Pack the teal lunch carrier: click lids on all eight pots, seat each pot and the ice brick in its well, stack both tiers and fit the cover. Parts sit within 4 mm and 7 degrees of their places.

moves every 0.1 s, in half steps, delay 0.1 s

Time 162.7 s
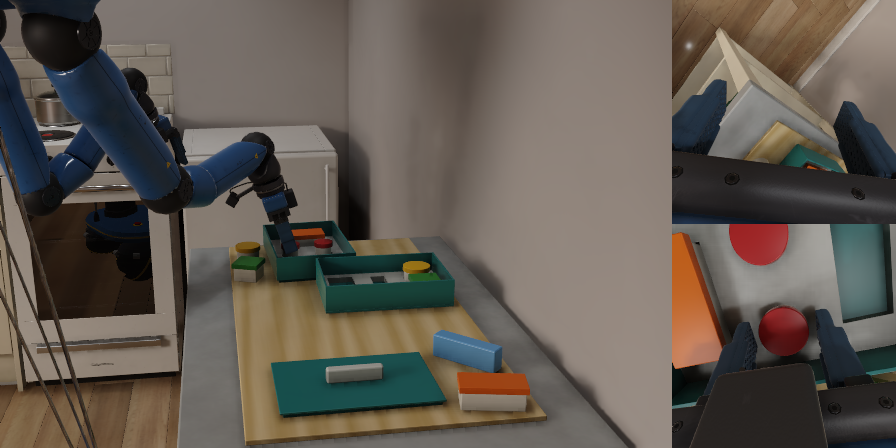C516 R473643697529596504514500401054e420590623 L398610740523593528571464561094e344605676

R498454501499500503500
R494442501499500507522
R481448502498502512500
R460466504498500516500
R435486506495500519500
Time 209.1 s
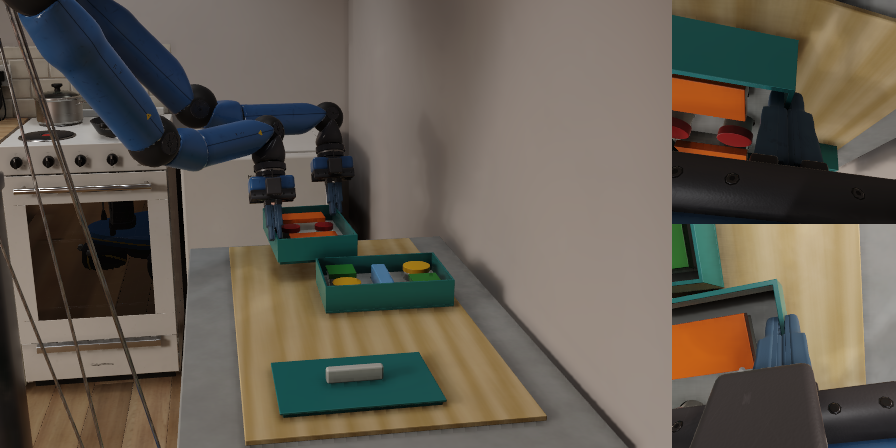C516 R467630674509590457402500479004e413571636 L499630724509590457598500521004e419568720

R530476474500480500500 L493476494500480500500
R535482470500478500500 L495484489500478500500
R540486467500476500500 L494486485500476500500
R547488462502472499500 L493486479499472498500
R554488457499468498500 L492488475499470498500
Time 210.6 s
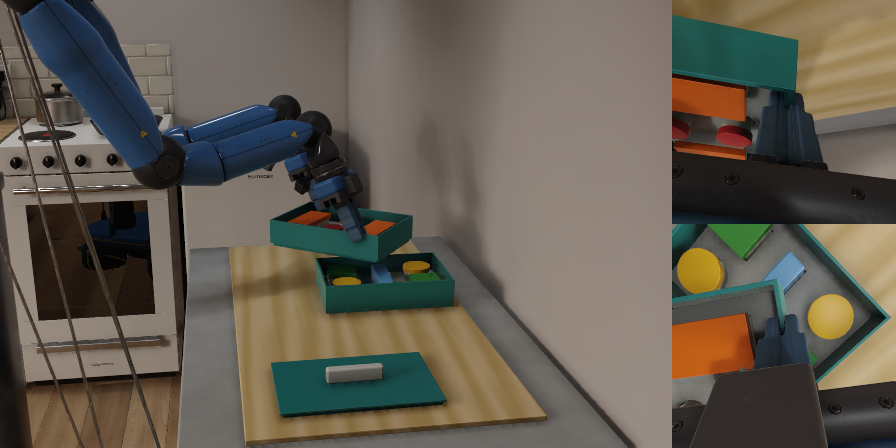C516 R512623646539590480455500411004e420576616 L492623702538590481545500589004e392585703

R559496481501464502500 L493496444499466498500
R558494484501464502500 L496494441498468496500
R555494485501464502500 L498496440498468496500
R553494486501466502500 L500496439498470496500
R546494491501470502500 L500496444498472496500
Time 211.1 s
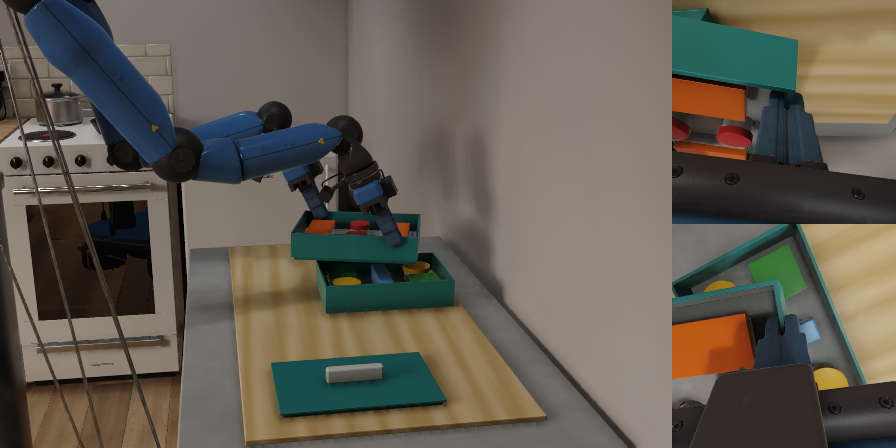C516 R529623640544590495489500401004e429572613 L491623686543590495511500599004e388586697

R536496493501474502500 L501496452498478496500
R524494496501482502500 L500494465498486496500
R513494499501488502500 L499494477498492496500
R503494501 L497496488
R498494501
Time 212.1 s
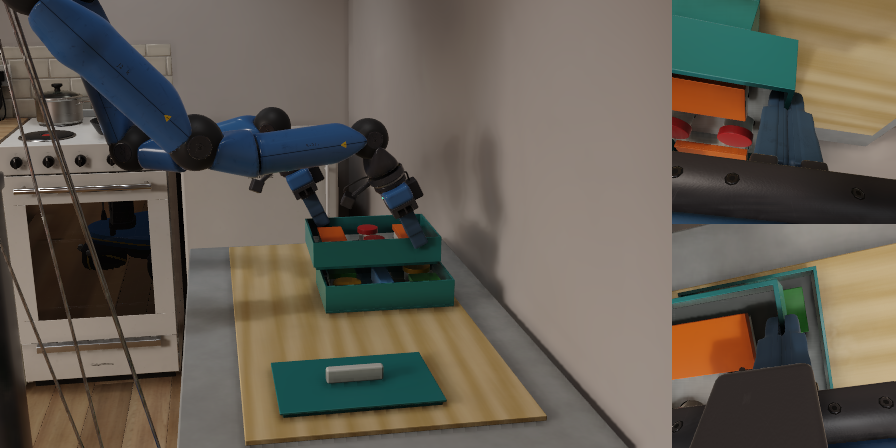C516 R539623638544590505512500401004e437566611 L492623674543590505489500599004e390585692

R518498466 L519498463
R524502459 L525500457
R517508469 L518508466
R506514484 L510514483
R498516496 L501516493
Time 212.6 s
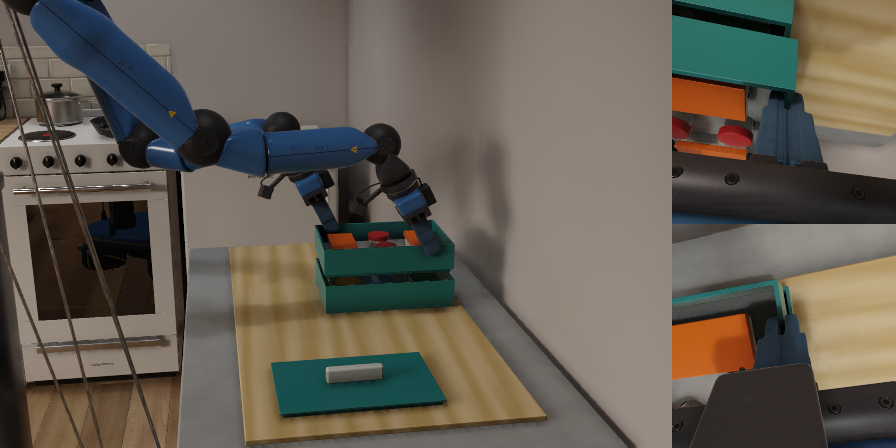C516 R544624630544590506512500401004e441564607 L497624666543590505489500599004e396583688

R496510502 L497510499
R494508502 L496510500
R496512502 L497512499499502498500
R498510501499500503500
hold
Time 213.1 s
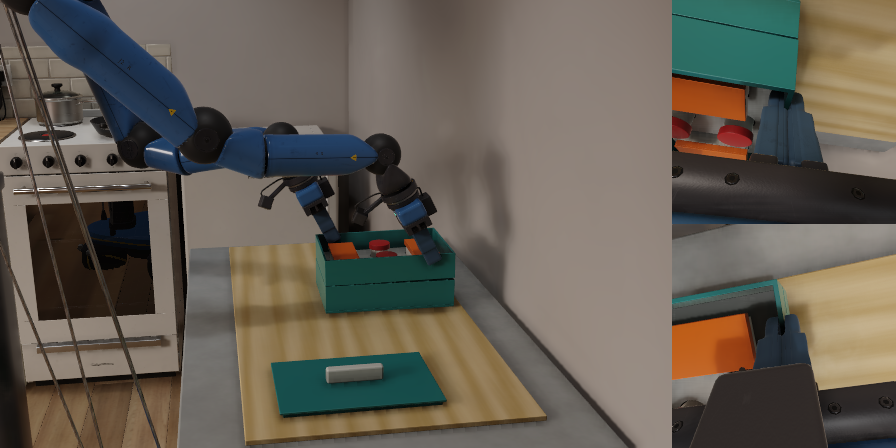C516 R544629629544590505512500401004e442563607 L497629665544590505489501599004e396583688

L500502500
hold
R498504501500500500510 L500504500501500502510
R498502501500500500509 L500502500501500502509
R498500501 L500500500
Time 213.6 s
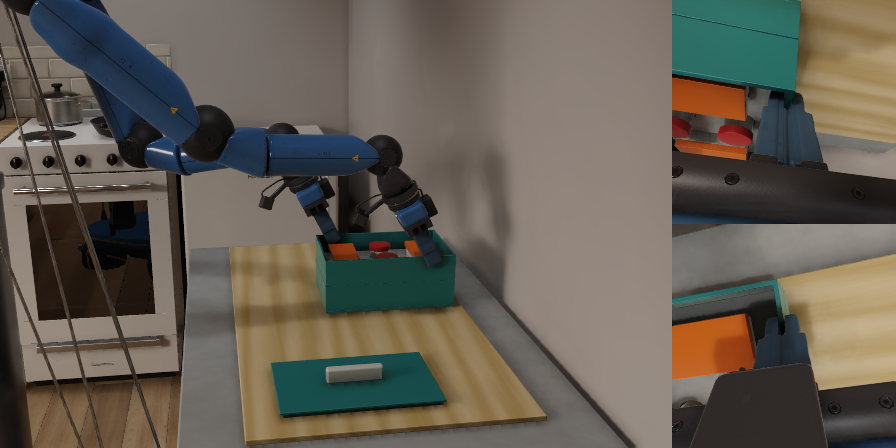C516 R545629629544590505512500401004e443562607 L498629665544590505488500599004e397582688

R498498501 L500498500
hold
hold
hold
hold
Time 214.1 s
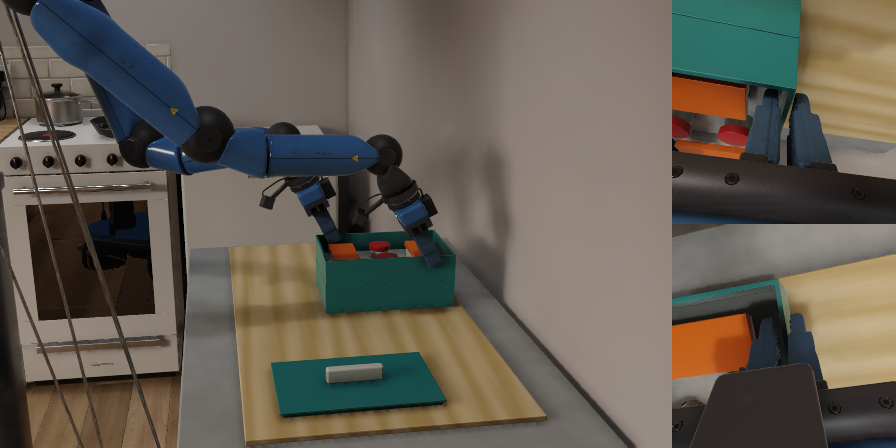C516 R545629629544590505512500401013e442562607 L498629665544590505488500599013e397582688

R500500500
hold
hold
hold
R500484500 L500486500
R499470498 L498470501
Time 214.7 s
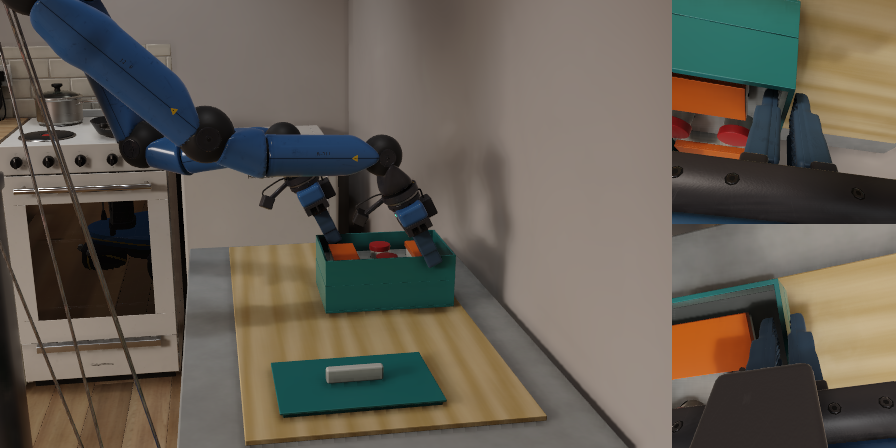C516 R544628629544590505512500401013e442562607 L498628665543590505488500599013e397582688

R496458495501500502500 L493462503501500502500
R492454486499500503523 L484460509500500504500
R482462464499500503500 L465468524499498507500
R469476439500500504500 L441480541499498509500
R459486420499498507500 L424488550499500509500
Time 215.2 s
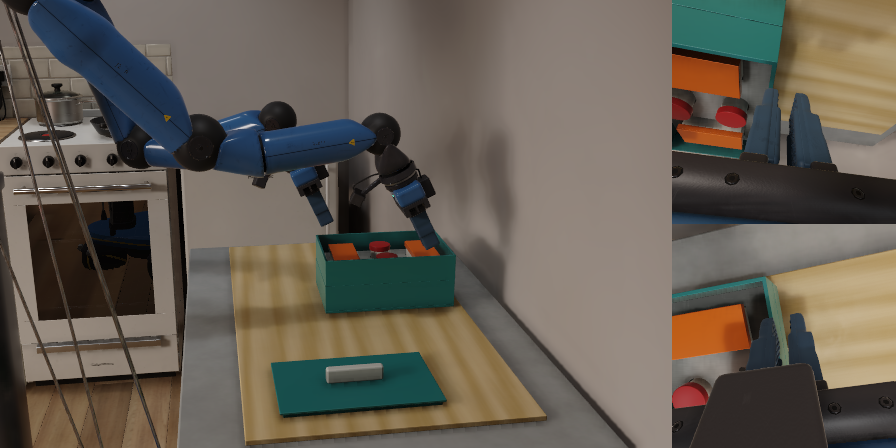C516 R542618623542591505512500401013e439566605 L492619669540592505488500599013e395583689

R452494409499498507500 L412490559500500511500
R450500404499500507500 L407494562499498513500
R450504404499500507500 L407496562499498513500
R452506403499500507500 L408498564499500513500
R452508403499500507500 L408500564501500513500
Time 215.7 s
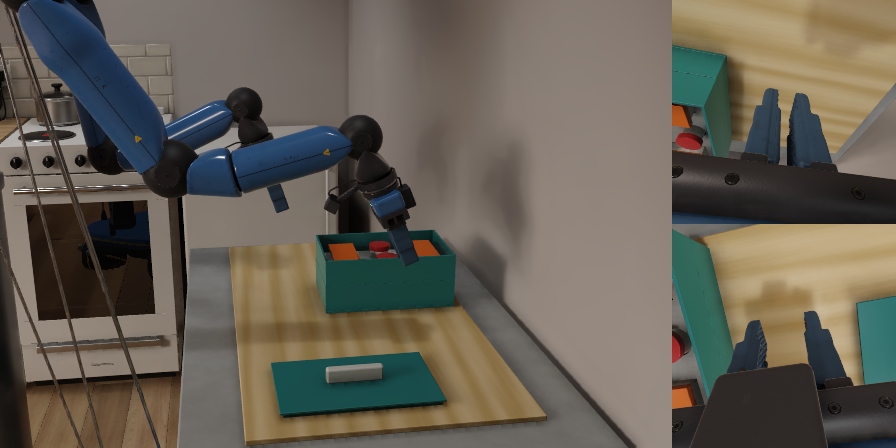C516 R528617597536593505513500401036e429574594 L467617685530595504487500599013e378588696

R452510403499500507500 L408500564501498513500
R453514405499500507500 L408500564499498513500
R453518405499500507500 L408502564499498513500
R453522405499498507500 L406502564501500513500
R452534409499498507500 L407502562501500513500
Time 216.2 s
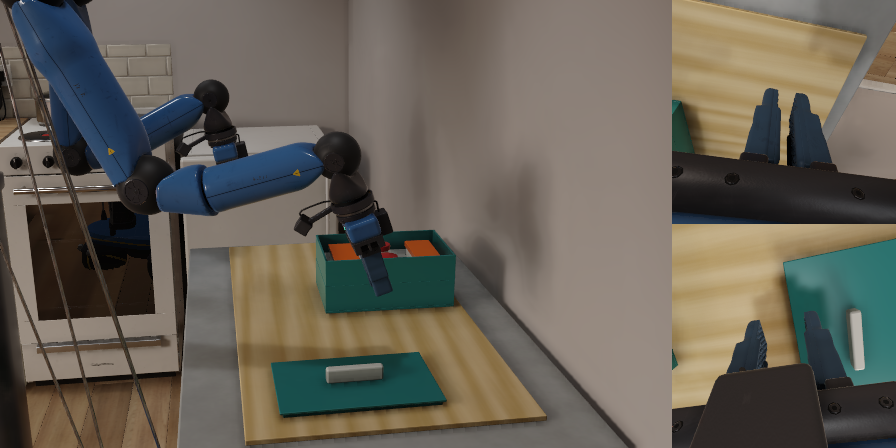C516 R515621571530595504514500401036e421579585 L442617703519598504487499599013e358589699

R457544416499500507500 L409504561499498513500
R467552434499500507500 L420508556500498511500
R476556454498500505500 L431510547500500511500
R487546475497500503500 L451512534501500508500
R496532491 L472512521502498506500
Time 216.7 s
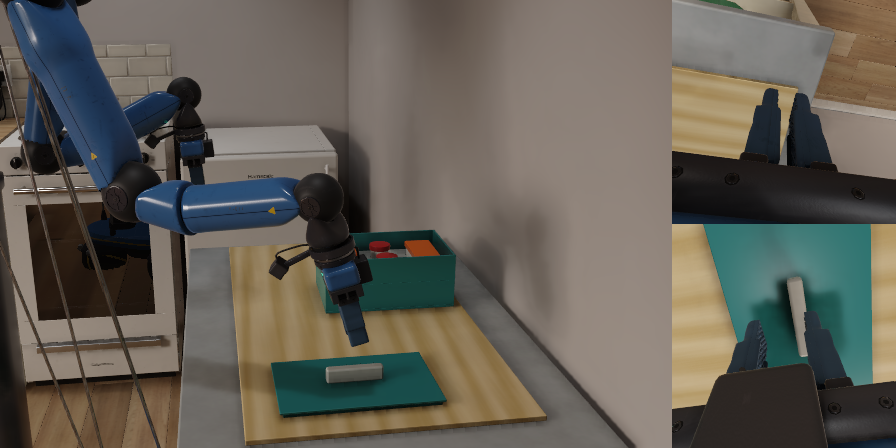C516 R505635552524597504514500401036e416580579 L420618718509600503487499599013e344586692

R499516498 L487508510
R500504500
L498500501500500500500
hold
R499500498 L500500500
R499508492
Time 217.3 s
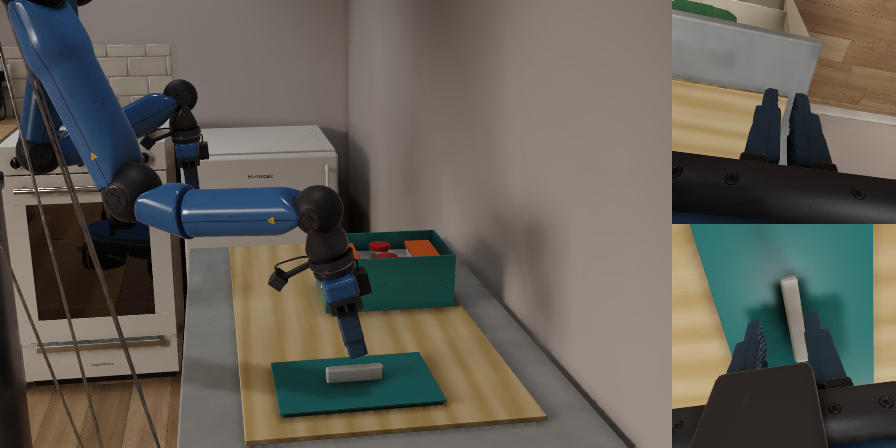C516 R505638552524597503514500401036e416580578 L417620720507600503486498599013e342586690

R496516486
R497530488
R499540492
R498532496
R500518500500500500464
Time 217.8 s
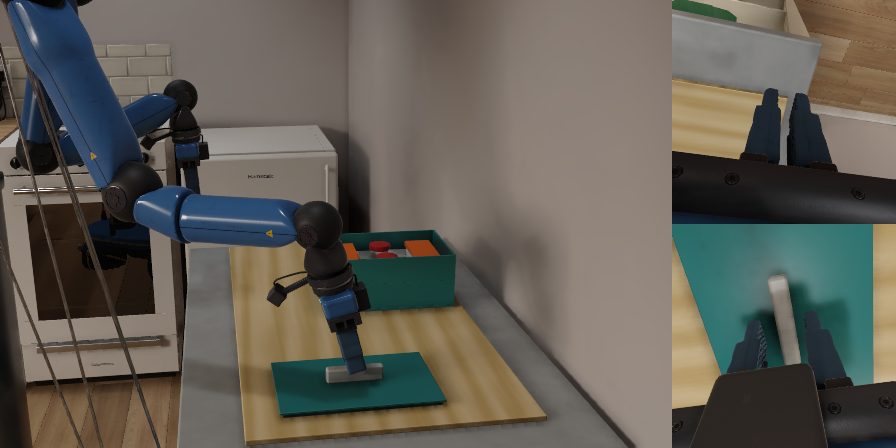C516 R504644549524597503515500401036e416580577 L417620720507600503486498599013e342586690

R500510500
R500508500
hold
hold
hold
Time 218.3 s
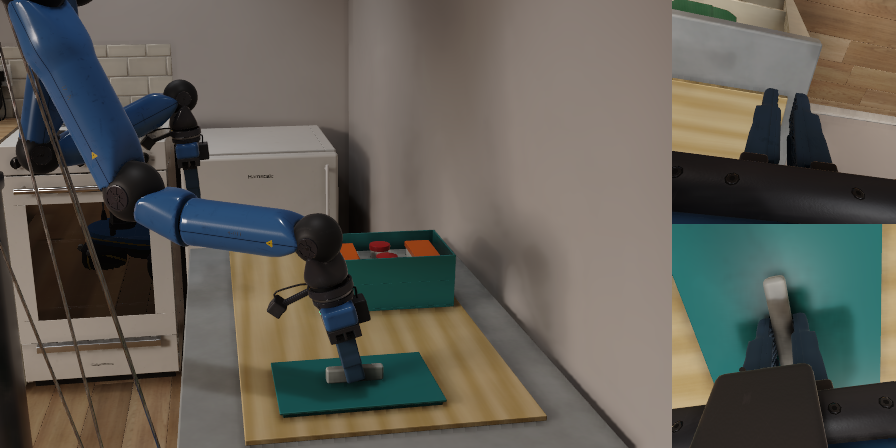C516 R504648549524597503515500401016e417580577 L417620720507600503486498599013e342586690

hold
hold
R498486501
R499468503
R502446506
R501426513
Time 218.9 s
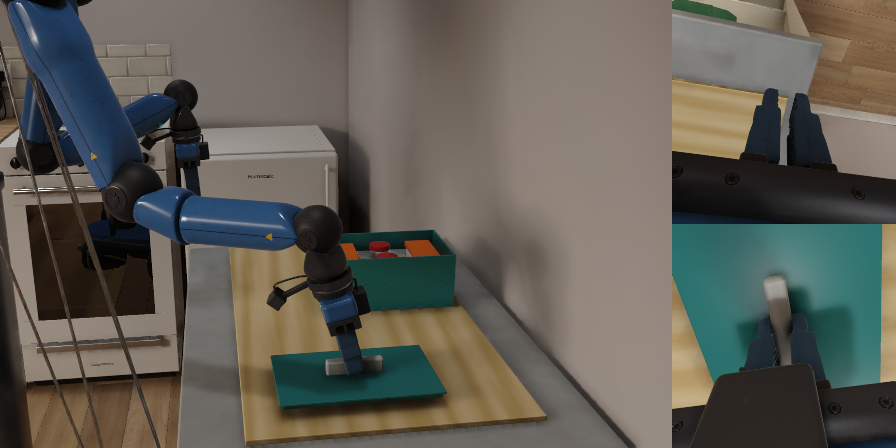C516 R504643549524597503514500401016e416580577 L418620720507600503486498599013e342586690

R503414527500502500500
R506414545
R509424566
R511440582
R514458594
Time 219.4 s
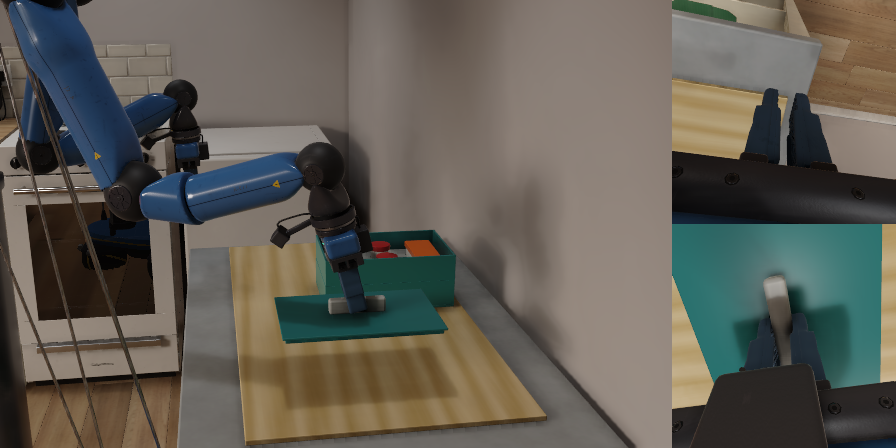C516 R506621562524597503513500401016e416580581 L417620720507600503486498599013e342586690

R515472600
R516484602
R516492602
R514496603
R513498601
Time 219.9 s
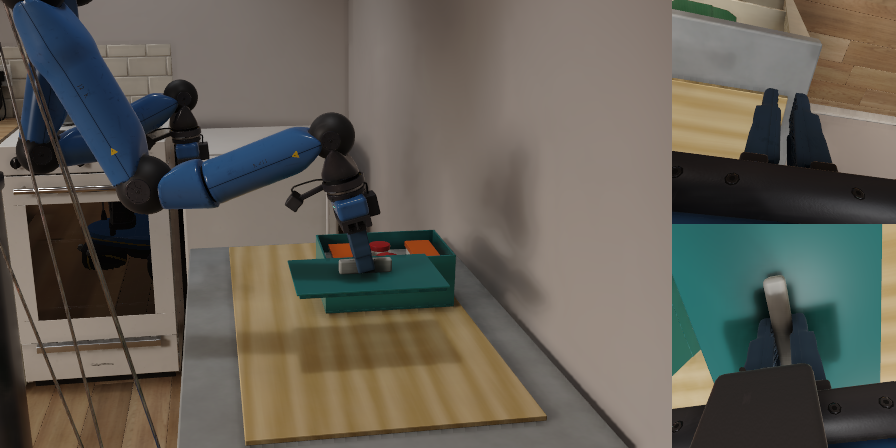C516 R510616590524597503513499401016e419580590 L417620720507600503486498599013e342586690

R514498603
R514498603502502499500
R514498603
R514498603
R513496601
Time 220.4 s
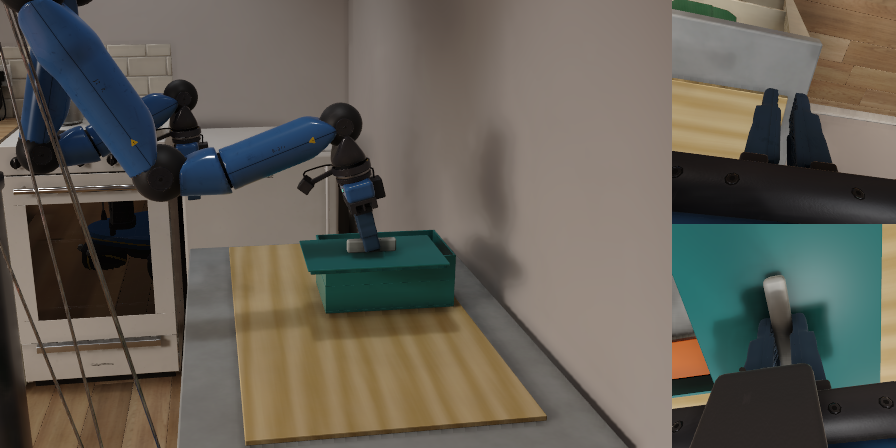C516 R514617619524597503512500401016e423577600 L417620720507600503486498599013e342586690

R513496601
R513496601500500500500
R512496599
R512498588
R510498574
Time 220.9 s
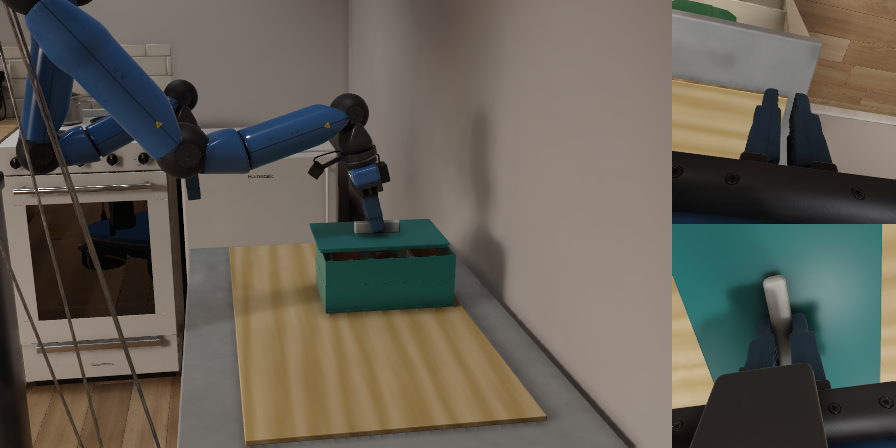C516 R518617647523597502512500401016e431570613 L417620720507600503486498599013e342586690

R507496551
R503496532
R500496515
hold
hold
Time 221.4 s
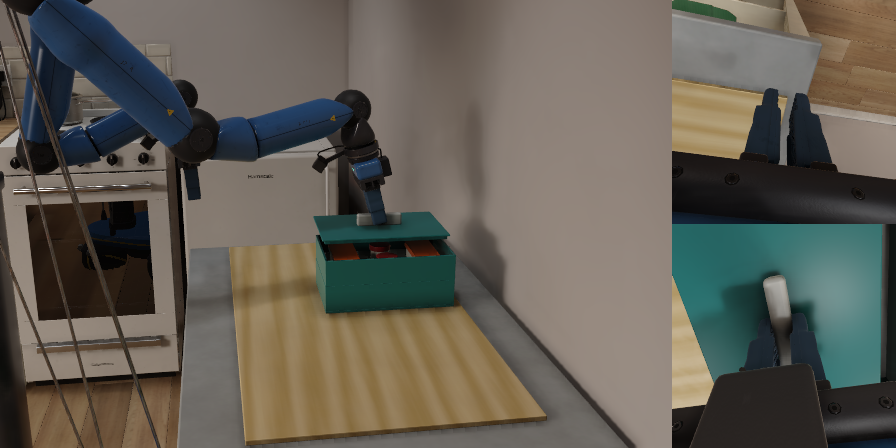C516 R520616657524597503512500401016e435565620 L417620720507600503486498599013e342586690

hold
hold
R503498486
R503500471
R504502459
R504506455
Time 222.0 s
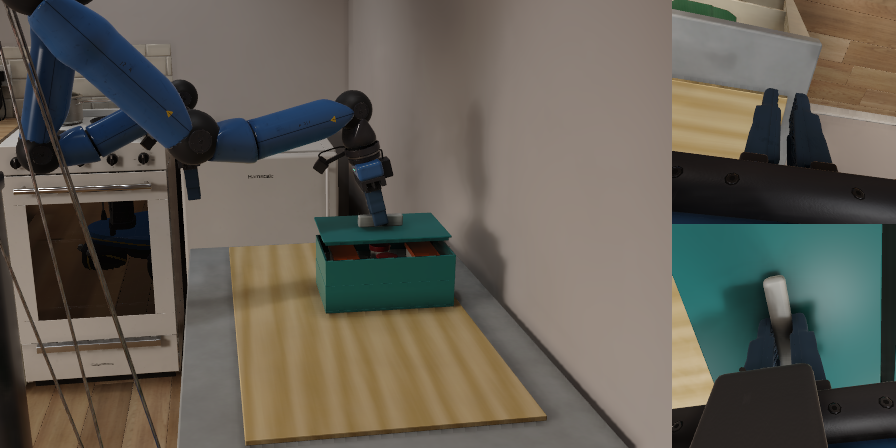C516 R520617654524597503512500401016e434566618 L417620720507600503486498599013e342586690

R503512466
R502516484
R500518496
R498516501
R499516503
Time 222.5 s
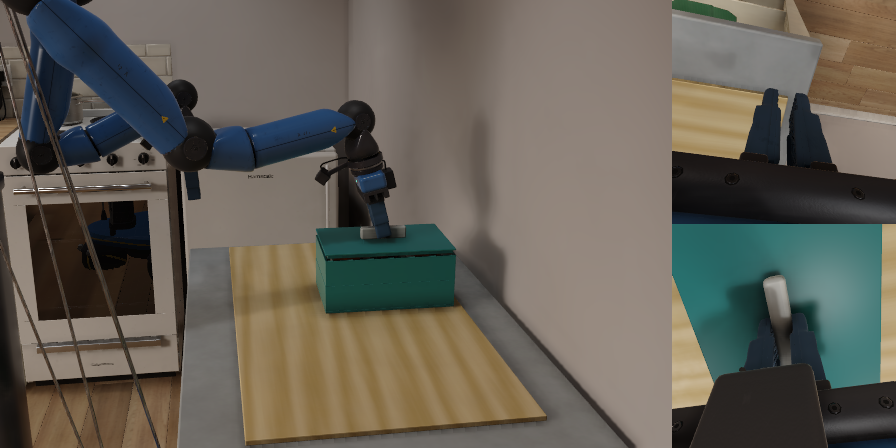C516 R521621647524597503512500401016e434568615 L417620720507600503486498599013e342586690

R498514501
R499508498
hold
hold
R499506498500500500524
R499504498
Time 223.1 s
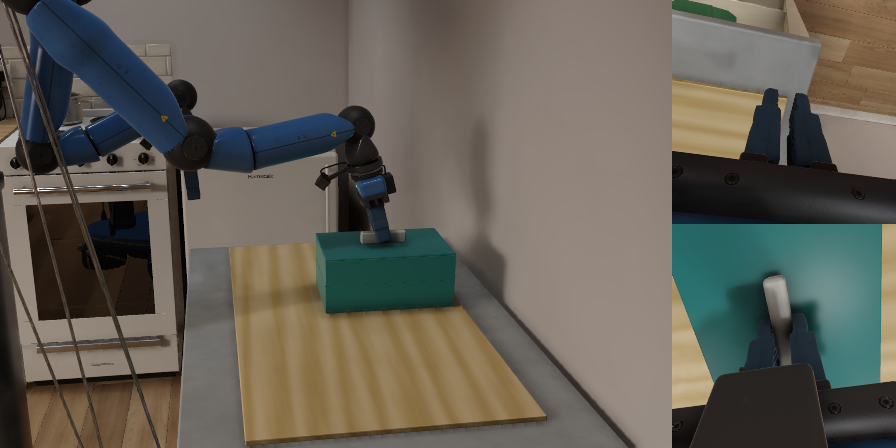C516 R521623647524597503512500401016e434568615 L417620720508600503486498599013e342586690

hold
R499502498
hold
hold
R498500501
hold
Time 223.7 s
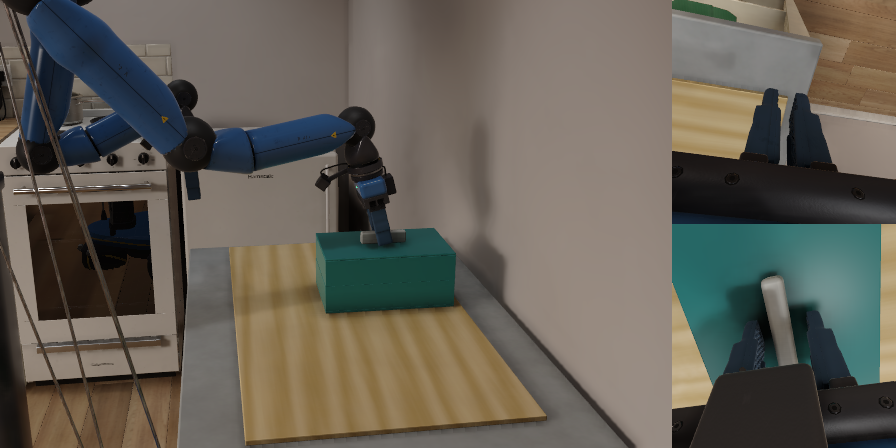C516 R521623647524597503512500401040e434568615 L417620720507600503486498599013e342586690

hold
hold
R500488500 L500500500500500500540
R499474498500500500540 L500500500500500500540
R491460493500500500540 L500498500500500500540
R478450483500500500540 L500498500500500500540
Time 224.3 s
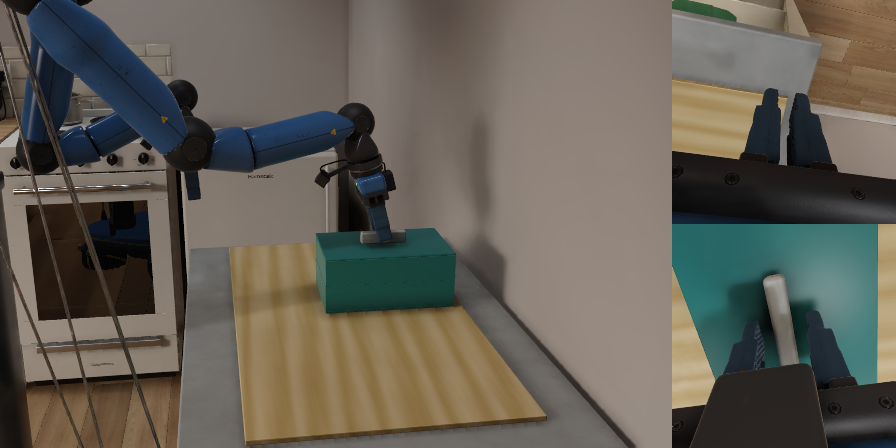C516 R521620647524597503512500401040e433568615 L417620720507600503486498599013e342586690

R460450472500500500540 L498500501500500500540
R443456459500500500536 L498500501500500500540
R431466451 L499498498500500500540
R427478447 L499498498500500500540
R424486445 L500500500500500500540
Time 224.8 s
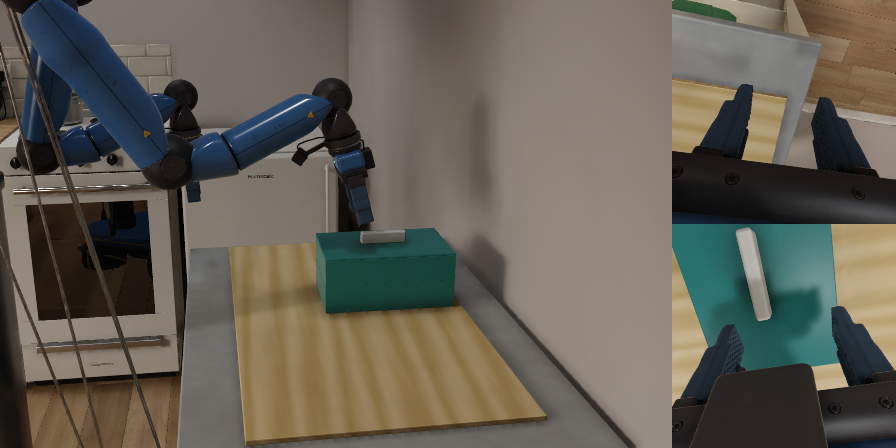C516 R509608638525597503512500401086e423576609 L417620720507600503486498599053e342586690

R427492447 L500500500500500500540
R436496453 L500500500500500500530
R448498461
R462500473
R478502483
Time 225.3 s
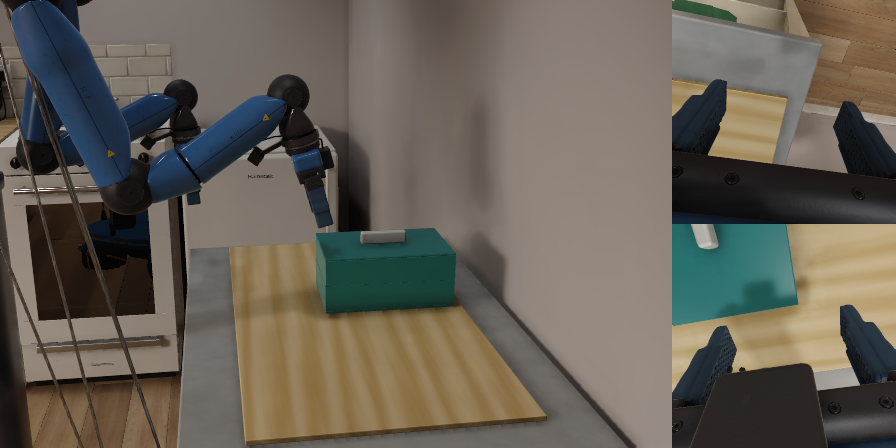C516 R490605625525597503512500401094e408584601 L417620720507600503486498599094e342586690

R490502491
R497500497
hold
hold
hold
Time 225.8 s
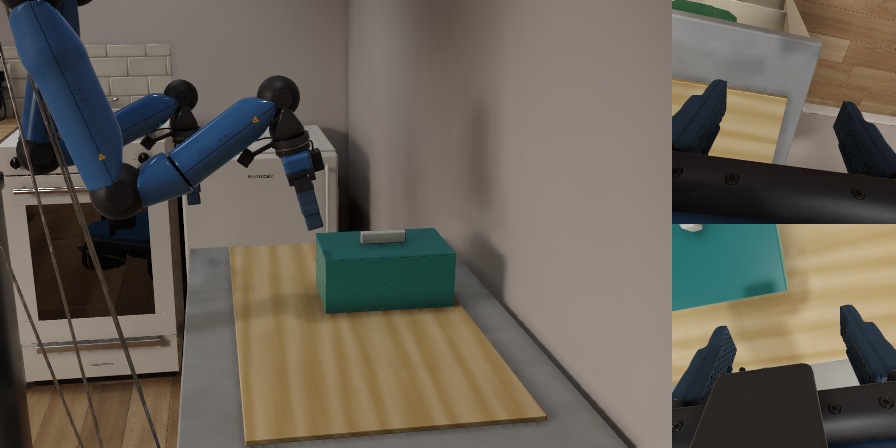C516 R487606623524597503512500401094e405585600 L417620720507600503486498599094e342586690

hold
hold
hold
hold
hold
